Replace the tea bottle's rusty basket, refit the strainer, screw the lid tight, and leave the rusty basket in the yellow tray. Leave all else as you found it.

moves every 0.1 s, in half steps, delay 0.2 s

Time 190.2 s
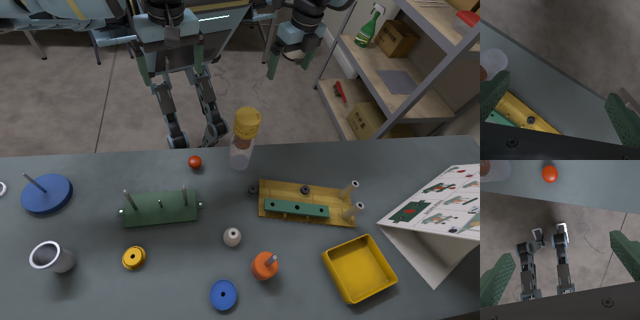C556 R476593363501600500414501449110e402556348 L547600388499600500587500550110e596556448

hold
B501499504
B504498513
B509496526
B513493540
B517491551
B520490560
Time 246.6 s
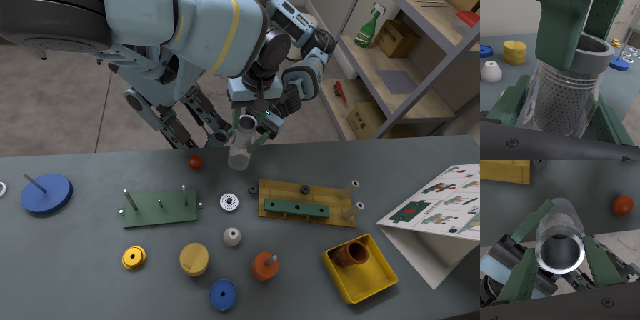C556 R521615352501600500403501474052e460533314 L516628346432514428428500569066e589617455

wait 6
R500500500500500500517
hold
hold
hold
R500496500
R500486500
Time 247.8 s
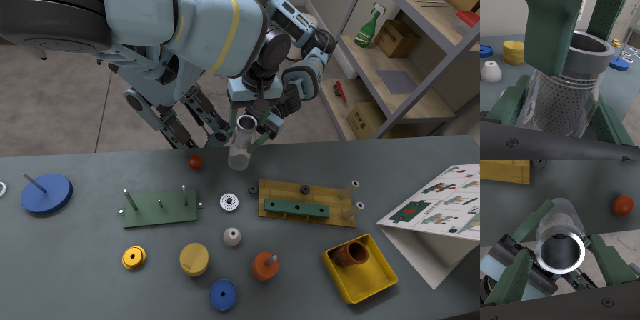C556 R521615352501600500403501474069e460533314 L516628346432514428428500569066e589617455

R499474496500502502500
R499472486500510502500
R497478470500520500500
R491494447500530500500
R486514427500540500500
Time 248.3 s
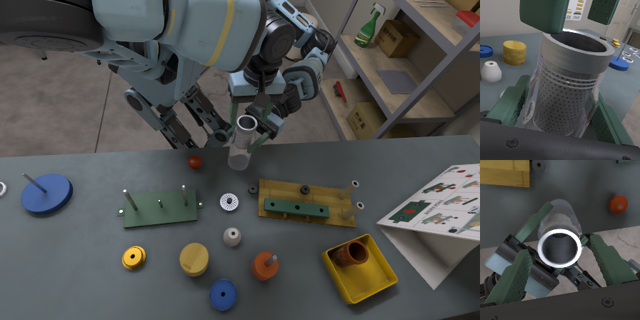C556 R521610350500600500402500479069e457533314 L516628346432514428428500569066e589617455

R485538417498546500500
R485554415498550500500
R487568423498550499500
R489580433498550499500
R490590445498552500500
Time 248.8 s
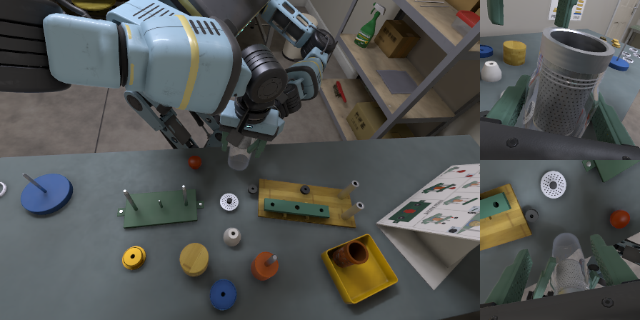C556 R518618329500600501402500520069e447543308 L516628346432514428428500569066e589617455

R493592456498550500500
R497590470498546500500e523516484
R498582482498540499500e528514487
R498560490498528499500
R500536498500518500500
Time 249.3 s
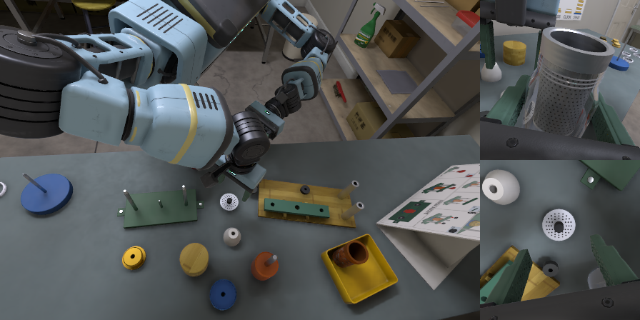C556 R516642317500600501421499562069e448552303 L516628346432514428428500569066e589617455

R500516500
hold
hold
R500502500500500498463
R498514500
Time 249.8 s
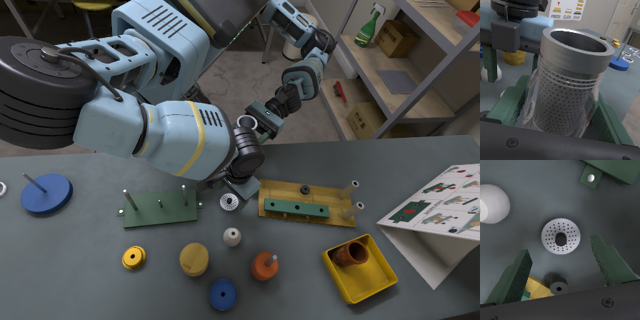C556 R516649317500600501429499570069e452554301 L516628346432514428428500569066e589617455

R499526502
R499532502
R500528500
R500516500
R500506500
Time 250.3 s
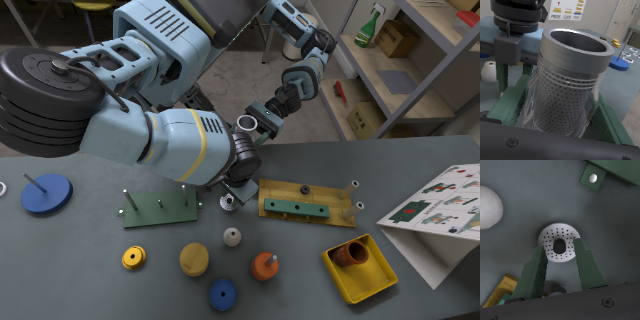C556 R515655317500600500429500571032e453556300 L516628346432514428428500569066e589617455

hold
hold
R500500498498500500480
hold
R498500500
hold
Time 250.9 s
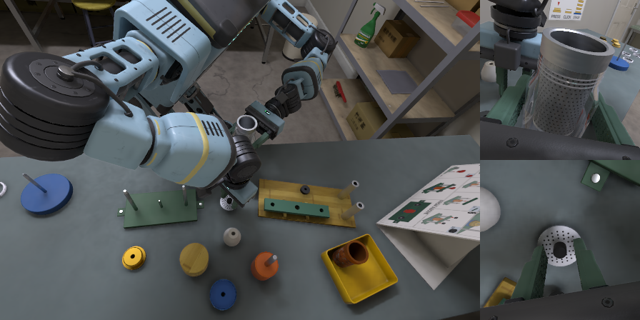C556 R515656317500600500429500571032e454557299 L516628346432514428428500569066e589617455

hold
hold
R500484500502498500500
R500464500502494501500
R500440502500482500500
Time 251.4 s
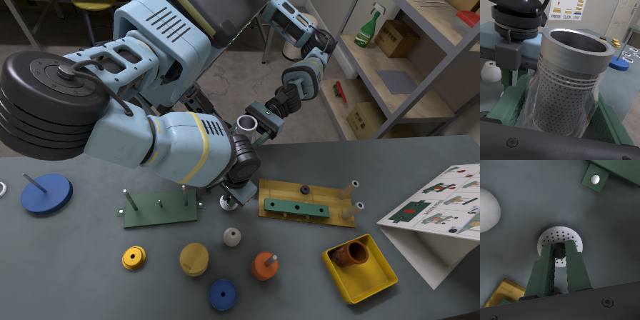C556 R515656317500600500429500570014e454557299 L516628346432514428428500569066e589617455

R501422504500472500500
R500408508500464500500
R501402512500460502500
R505402519500458502500
R507402527500458500500
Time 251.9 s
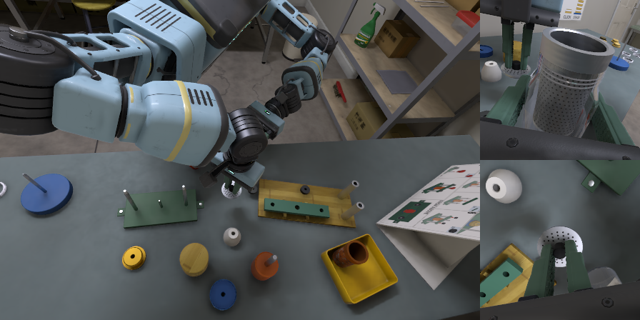C556 R515636318501600500414501551014e446552303 L516628346432514428428500569066e589617455

R507406537502458500500e493466522
R508410548502458501500e504460524
R511422561500460502500
R514436573500460500500
R517458582500460500500
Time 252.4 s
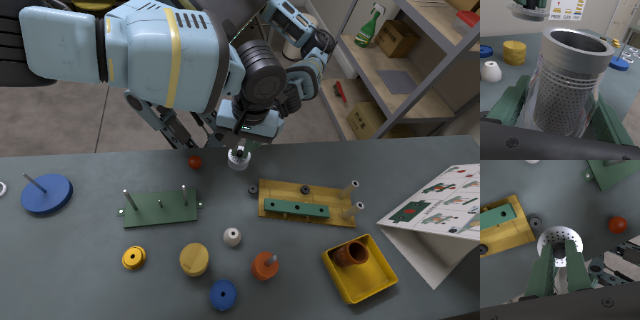C556 R517610328500600500401500513014e443543310 L516628346432514428428500569066e589617455

R517480586502462501500
R515504575502468501500
R512520557502474500500
R508526531501484498500
R503524512502494500500
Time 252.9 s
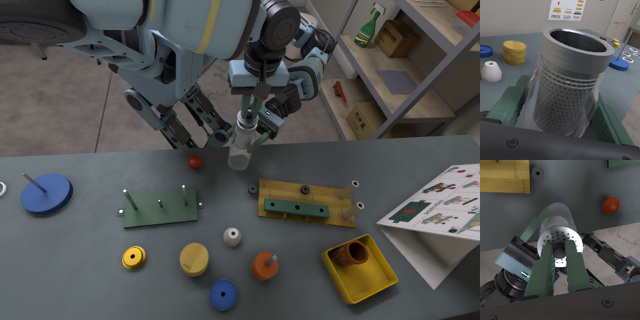C556 R520602348500600500402500481014e452532316 L516628346432514428428500569066e589617455

R500516502
R500506500500500500500
hold
hold
hold
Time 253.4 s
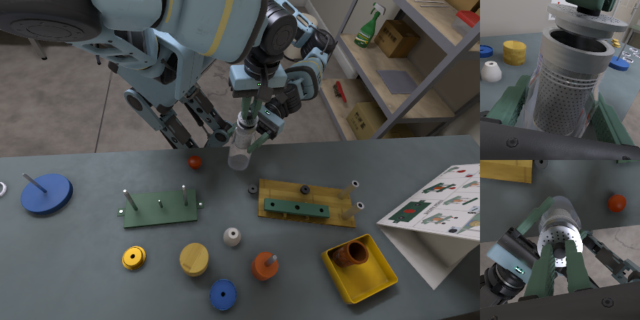C556 R521607352500600500404500474014e457531316 L516628346432514428428500569066e589617455

R500504500
R502508500
R502510500
R500508500
R498508500
R500508500
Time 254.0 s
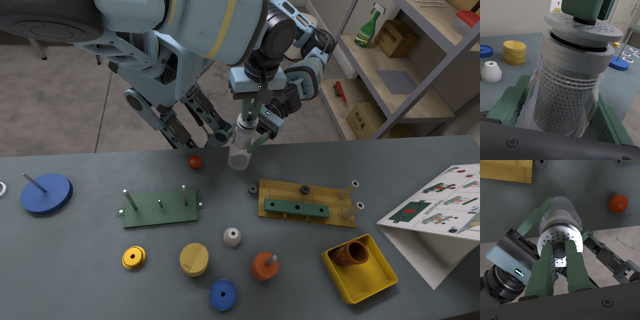C556 R522609352500600500403500474014e457531316 L516628346432514428428500569066e589617455

R500508500
R500506500
R500506500
R500506500
R500500500
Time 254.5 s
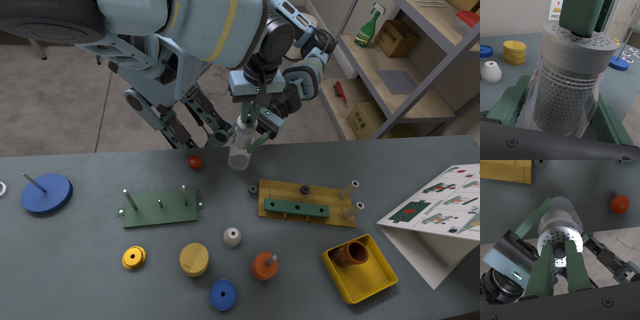C556 R522611352500600500403500474014e458531316 L516628346432514428428500569066e589617455

hold
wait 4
R500500500500500500540
R500500500500500500540
R500500500500500500540
R500500500500500500540
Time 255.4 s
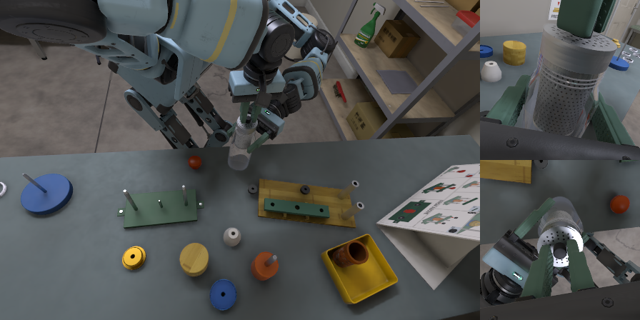C556 R521611352500600500403500474025e458531316 L516628346432514428428500569066e589617455

R500500500500500500536
hold
hold
hold
R500496500
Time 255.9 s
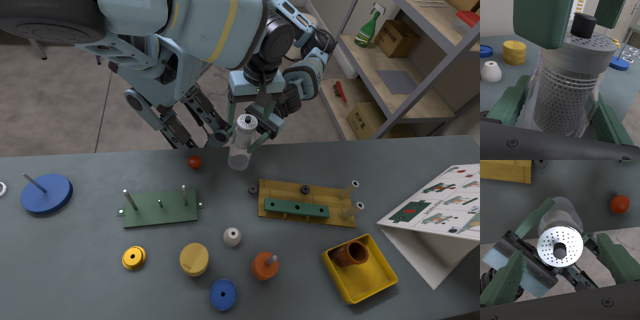C556 R521611352500600500403500474083e458531316 L516628346432514428428500569066e589617455

R500484500
R500472498500498500500
R495462489500492500500
R492460477500488500500
R485474456500486500500
R478490435500484500500
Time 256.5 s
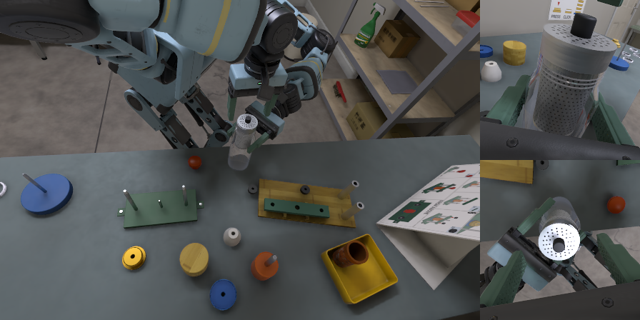C556 R521605351500600500404500471083e455531316 L516628346432514428428500569066e589617455

R472508420500480502500
R469522411500476502500
R469534409500476500500
R469540411500476500500
R471540417498478500500
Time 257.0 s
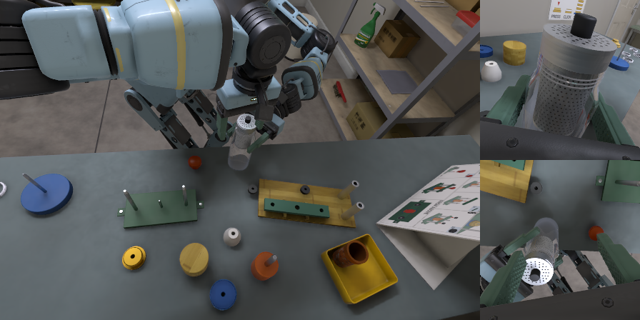C556 R515604333500600501411501455083e443549306 L516628346432514428428500569066e589617455

R472540422498478500500
R477538434499480502500
R483534447499484502500e512618491
R484530454498488500500e500580502
R484530454498486500500e484548508
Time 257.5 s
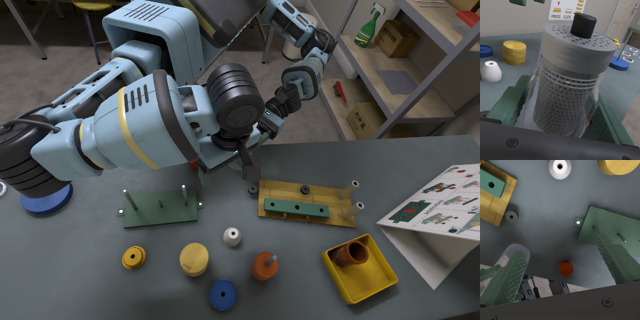C556 R508613313501600501421501438083e436586297 L516628346432514428428500569066e589617455

R480536443498484500500e481532513
R477544432500480500500e471532516
R475554424500478500500e471530517
R474556422500476500500e473516515
R478554427498478500500e474502513
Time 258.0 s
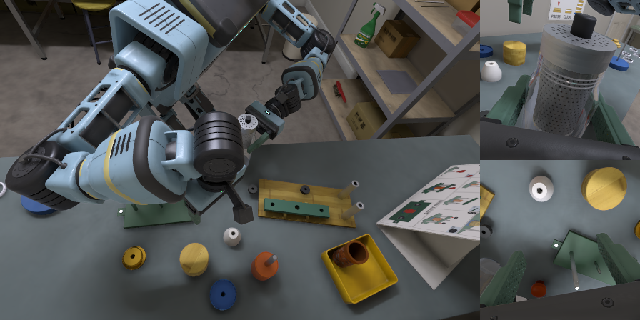C556 R502624296501600501433501426083e432601300 L516628346432514428428500569066e589617455

R480552437498480500500e480506511
R486540454498484500500e489506507
R491530471500490500500e497504503
R497518486500494500500
R499506496
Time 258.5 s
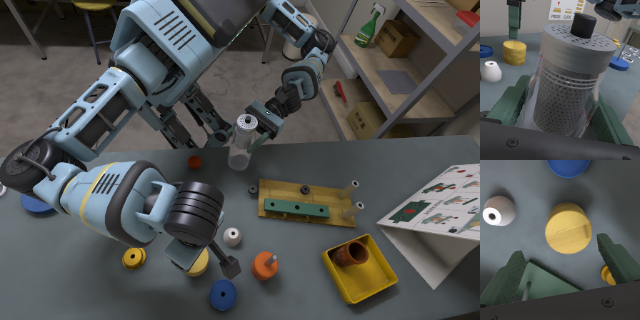C556 R496638278500600500448500415083e427604303 L516628346432514428428500569066e589617455

hold
hold
R498514500
R496532499
R496546499
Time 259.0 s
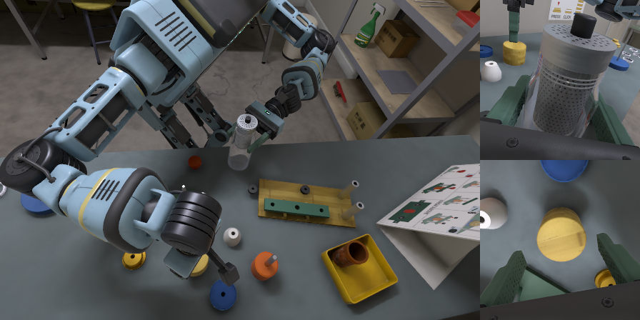C556 R496640276500600500450500413083e426605303 L516628346432514428428500569066e589617455

R500550498
R500544500
R500534500
R500518500
hold
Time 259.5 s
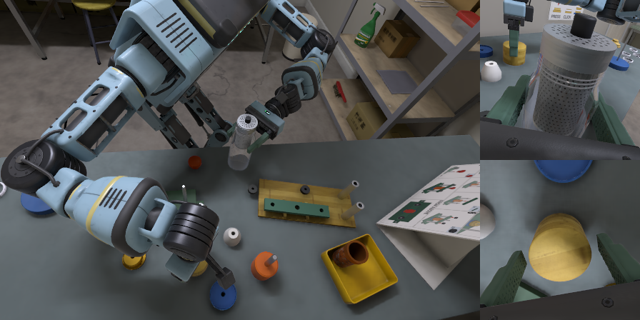C556 R495652276500600500450500413083e425607305 L516628346432514428428500569066e589617455

hold
R500500500500500500477
R498500500
hold
hold
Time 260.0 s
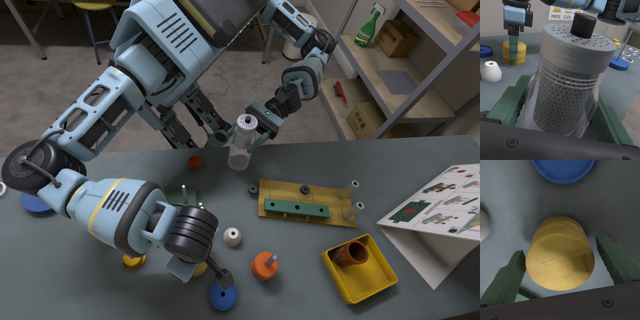C556 R495654276500600500450500413073e425608305 L516628346432514428428500569066e589617455

hold
R500500500500500500494
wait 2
R500484502
R501466504500498500500
R506446517500492500500
R512430532500486500500
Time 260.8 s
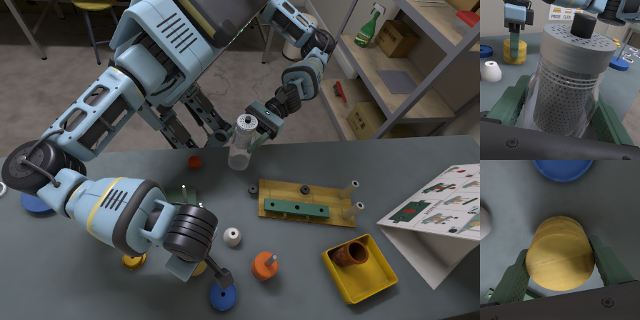C556 R495652276500600500450500413065e424608305 L516628346432514428428500569066e589617455

R518422549500482500500
R522426563500480500500
R524428570500478500500
R524432572500478500500
R527436574500480500500
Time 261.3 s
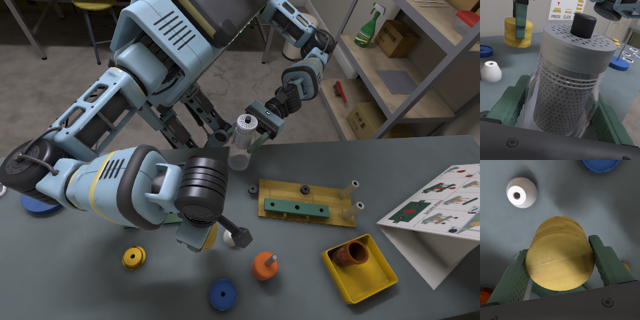C556 R499632289500600500464500407065e427604302 L516628346432514428428500569066e589617455

R527438576502480501500
R528440580502480501500
R529442581502480500500
R529444581502480500500
R531446583502480500500
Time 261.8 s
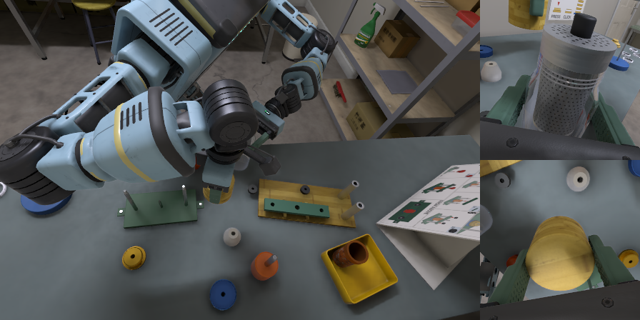C556 R506615310500600499484499401065e435589298 L516628346432514428428500569066e589617455

R532448585502480500500
R533450589501480498500e551414508
R533456591501480498500
R534464588502480500500
R531476581502482500500
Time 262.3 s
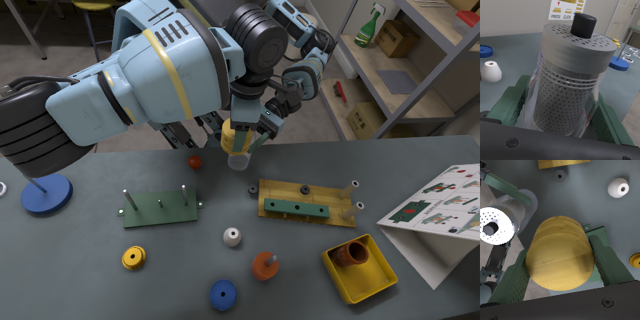C556 R514602331500600499501499400065e447565297 L516628346432514428428500569066e589617455

R526490572502484500500
R519510551502488500500
R513526528502492500500
R507532511
R502530501
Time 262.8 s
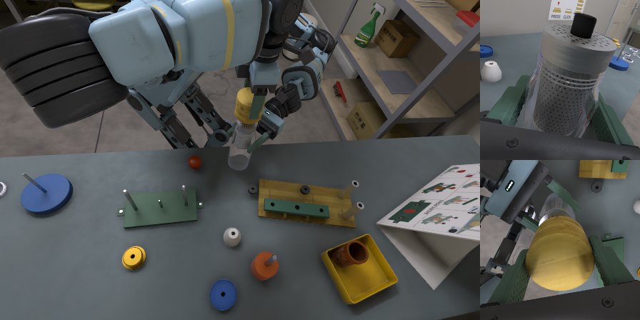C556 R521598351500600499518499402065e461547303 L516628347432514428428500569066e589617455

R500518500
hold
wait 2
R502504500
R502508501
R502510501
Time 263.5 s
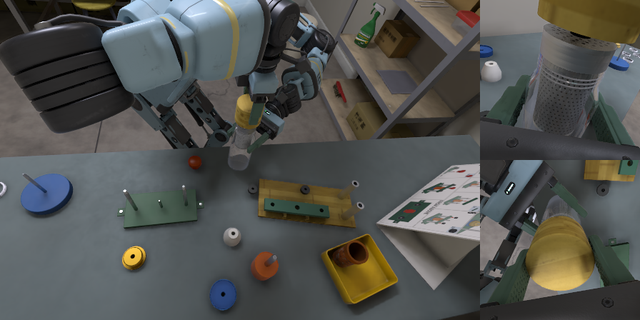C556 R521604352500600500519500402065e462548302 L516628346432514428428500569066e589617455

R500510500
R500510500
R500508500
R500508500
R500510500
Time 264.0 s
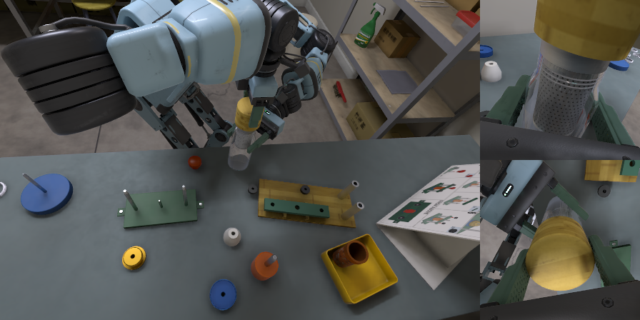C556 R522606352500600500519500402065e463549302 L516628346432514428428500569066e589617455

R500496500
hold
hold
hold
hold
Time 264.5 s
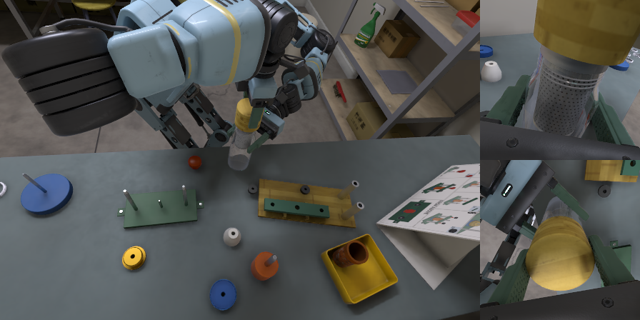C556 R522607352500600500519500402065e463549302 L516628346432514428428500569066e589617455

hold
R500502500
R500504500
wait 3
R500502500
R500506500
R500508500
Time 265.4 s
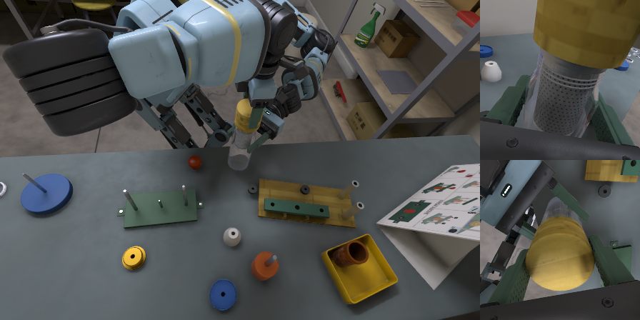C556 R522607352500600500519500402065e463549302 L516628346432514428428500569066e589617455

R500508500
R500508500
R500510500
R500510500
R500498500
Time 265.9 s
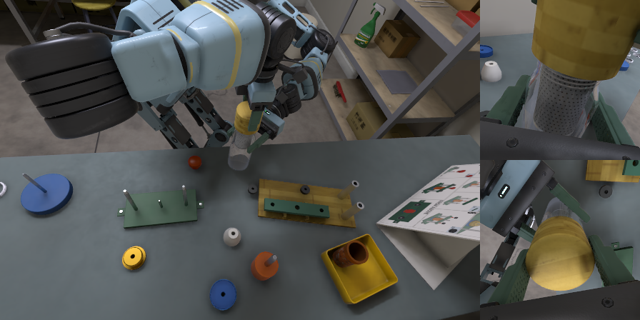C556 R522609352500600500519500402065e464550302 L516628346432514428428500569066e589617455

hold
hold
hold
hold
hold
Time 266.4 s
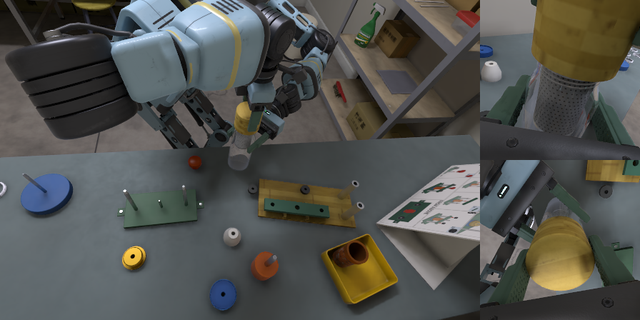C556 R522609352500600500519500402065e464550302 L516628346432514428428500569066e589617455

R500502500
hold
R500502500
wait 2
R500498502
R500494500
hold
R500496498
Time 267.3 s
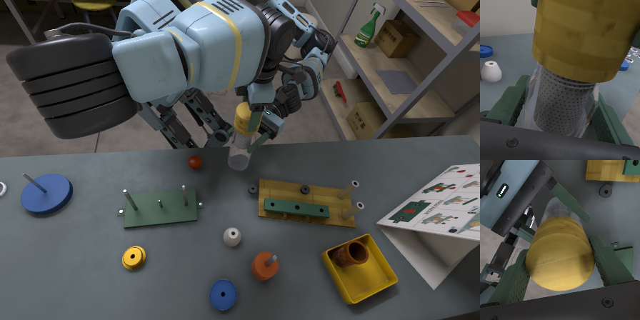C556 R522610352500600500519500402065e464550302 L516628346432514428428500569066e589617455

hold
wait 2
R500502500
R500508500
R500510500
R500510500
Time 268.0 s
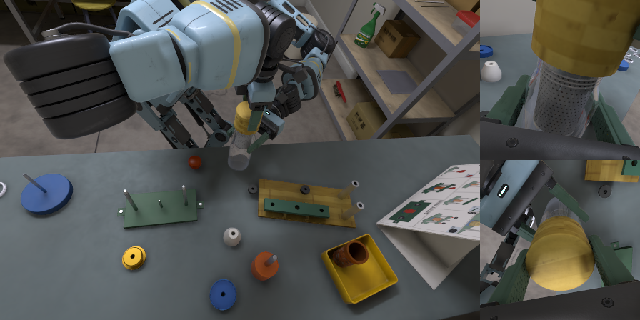C556 R521609352500600500519500402065e463550302 L516628346432514428428500569066e589617455

R500510500
R500508500
R500506500
R500500500 L500500500
hold
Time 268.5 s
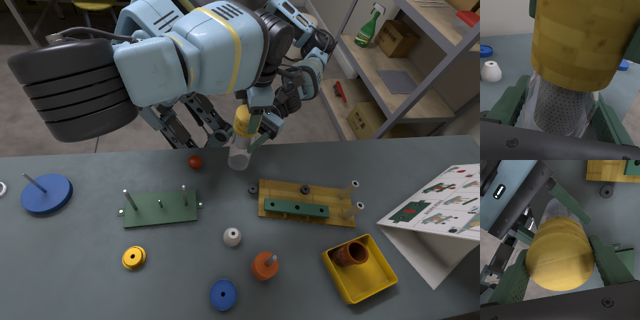C556 R521612352500600500519500402065e464551301 L516628346432514428428500569066e589617455

hold
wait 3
R500500500498522500500
R500500500498548500500
R500500498498576500500
R500500498498596500500
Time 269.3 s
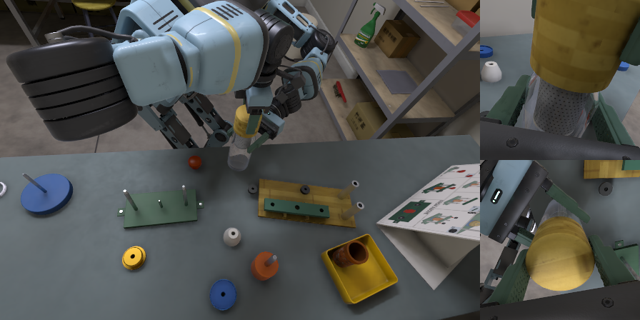C556 R522612352500600500507500400065e464550301 L516628346432514428428500569066e589617455

R498500499498604500500
R498500500498606500500
R498500500498608500500e497480513
R500500500498608500500
R500500498498608500500
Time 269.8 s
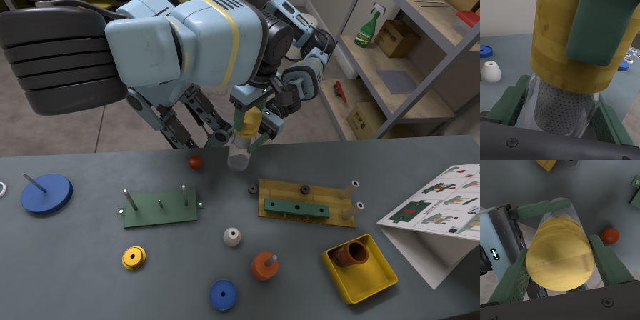C556 R521612352500600500424500435065e462545304 L516628346432514428428500569066e589617455

R498500500498606500500
R498500500498606500500
R498500500498608500500
R500500500498608500500
R500500500498606500500
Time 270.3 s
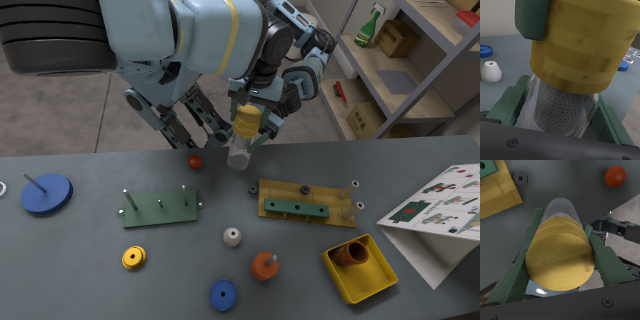C556 R521612352500600500405500531065e460538310 L516628346432514428428500569066e589617455

R500500500500606500500
R498500500500606500500
R498500500498604500500e495466536
R500500500498604500500e497478521
R500500500498602500500e498488509
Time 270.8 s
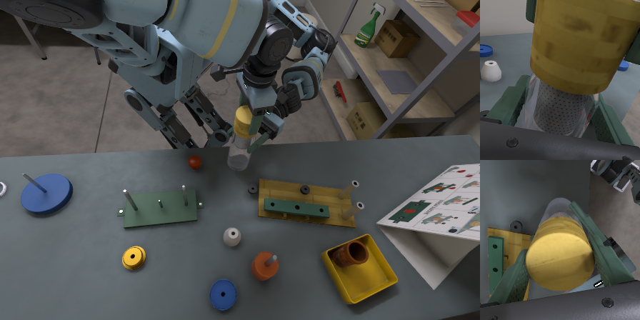C556 R521612352500600500476500597065e458528319 L516628346432514428428499569066e589616455

R500500500498602500500e499496502
R500500500498602500500e501502496
R500500500498602500500e500498498
R500500500498602500500e500496502
R500500500498602500500e500502498
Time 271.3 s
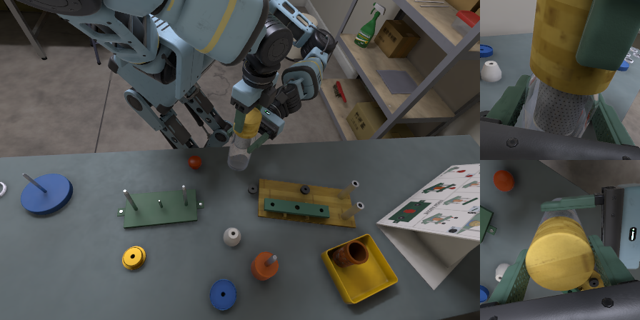C556 R521612352500600500568500574065e458525322 L516628346432514428428500569066e589617455

R500500500498602499500e498500500
R500500500498602500500e500498500
R500500500498602500500e500492508
R502498500498602500500e500478527
R500498500498582500500e500478525
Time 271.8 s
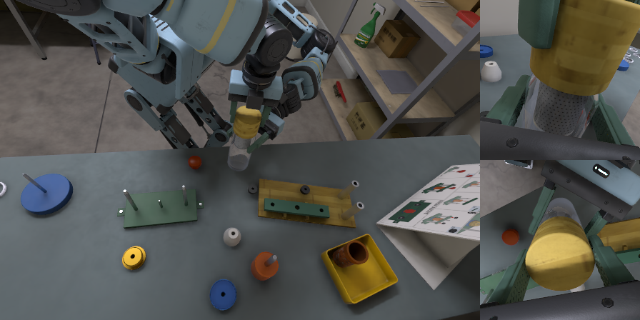C556 R521613352500600501600500495065e458525322 L516628346432514428428500569066e589617455

R500498500498542500500
hold
hold
R500500500498500500513
hold
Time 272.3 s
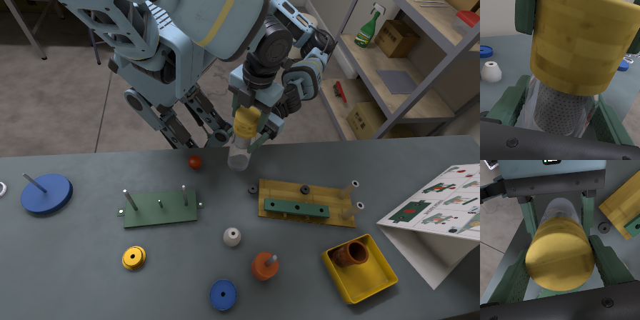C556 R521613352500600501581500441065e458522326 L516628346432514428428500569066e589617455

R500500500500500500500
hold
R500500498500498500500
R500500500500480500500e499524471
R498500500500458500500e501550440
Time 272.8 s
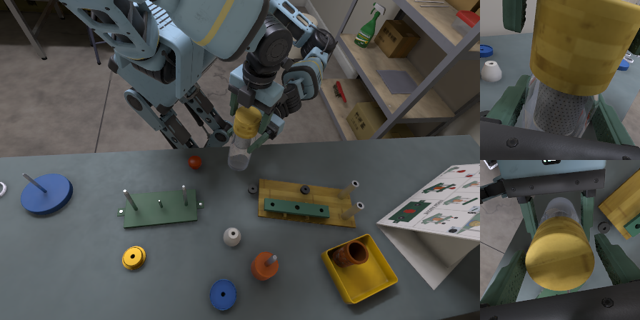C556 R521613352500600500581500441078e458522326 L516628346432514428428500569066e589616455

R500500500500430500500e506560433
R500500500500408502500
R500500500500400502500
R500500500502398500500
R498502500502398501500e507536469
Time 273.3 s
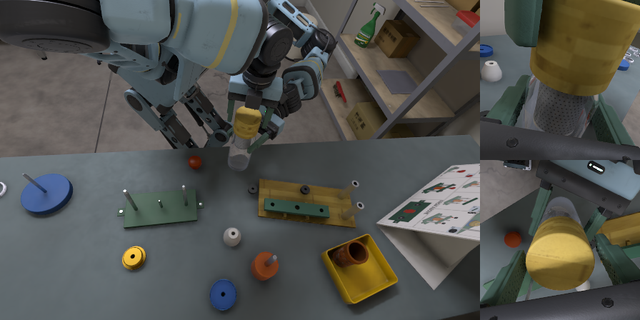C556 R521612352500600500600500497078e459533314 L516628346432514428428500569066e590616455

R500502500500398502500
R500500500500398502500
R500500500500398500500
R500500500502398500500
R500500500502398501500
